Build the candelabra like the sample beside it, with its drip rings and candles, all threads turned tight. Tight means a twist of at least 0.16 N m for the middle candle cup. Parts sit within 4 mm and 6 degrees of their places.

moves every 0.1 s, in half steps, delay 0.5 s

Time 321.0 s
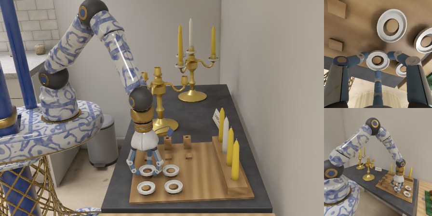C524 R481654473502600498484498401050t500467646i528516646m471517646e443533517

R542432599501474503500
R542432599501472503500
R542434599501472503500
R542434601501472503500
R543436603503472503500
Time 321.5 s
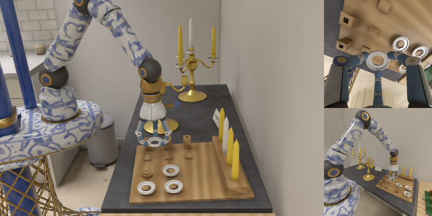C524 R489636493501600498495498400050t500467646i528516646m471517646e438524530

R543438603503470503500
R544440601503472503500
R543442603501476503500
R544442606501480503500
R543444608502484501500
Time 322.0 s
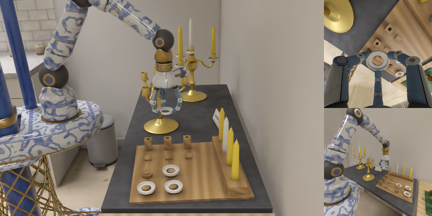C524 R499618519499600499521499402050t500467646i528516646m471517646e432518542

R544450606502490501500
R543462610
R542480605
R530512575
R515538540m514493495
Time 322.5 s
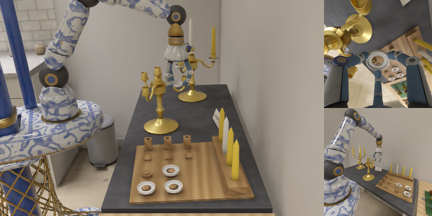C524 R510602547497600499542501409050t500467646i528516646m471517646e433519550

R504534512
R501516503
R500502500
hold
hold
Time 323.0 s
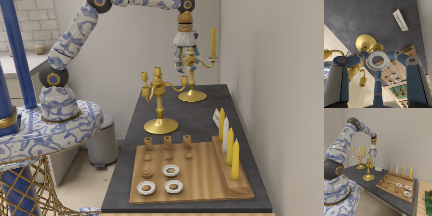C524 R520598571496600499545501410050t500467646i528516646m471517646e442526559

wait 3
R500504500499500497500
R500506500i486494495
R500506500
R501508498498500499500
R500510500
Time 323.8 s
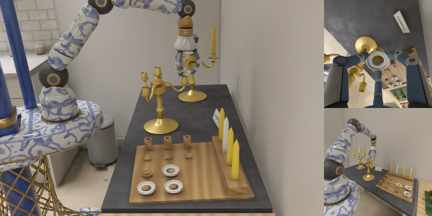C524 R520601572496600500544502410050t500467646i528516646m471518646e443527560

R498510499
R498510499
R501510498
R500512500
R500512500
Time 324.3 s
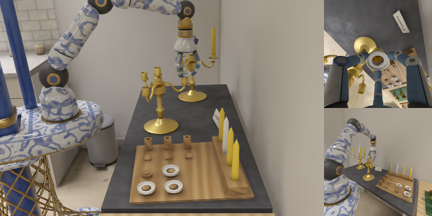C524 R520603572498600499545500410050t500467646i528517646m471518646e442527560

R498510499
R498510499
R498510499
R498512499
R498512499
